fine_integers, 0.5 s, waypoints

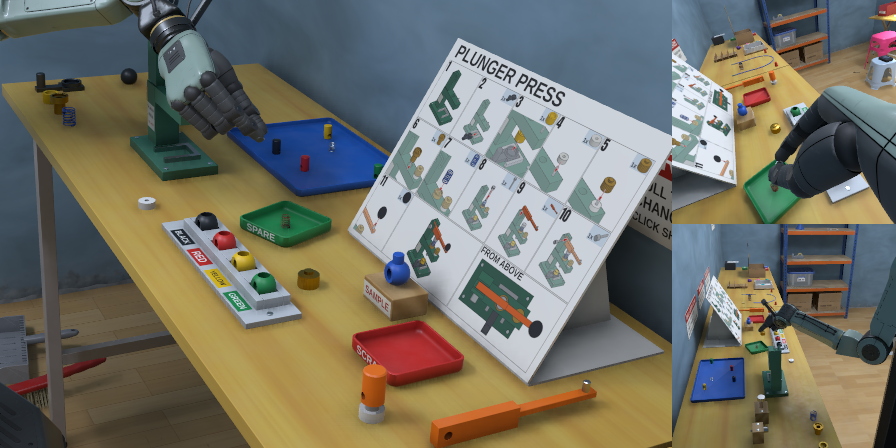R 270 -580 136, 40 -60 -69, -83 -56 0, 0, tips 20 44 149, 22 69 150, 9 53 78, -14 51 70. Camera -740 -1565 623, 71 58 -40, 65 -75 6
26963,-58001,13571,22822,-12218,9826,0,1988,4380,14876,2153,6898,15008,851,5307,7820,-1352,5080,6976

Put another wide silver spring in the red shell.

15612,-58909,10658,22692,-12891,9145,43,2115,5053,14675,2269,6247,14814,850,5331,7869,-1350,5059,6922
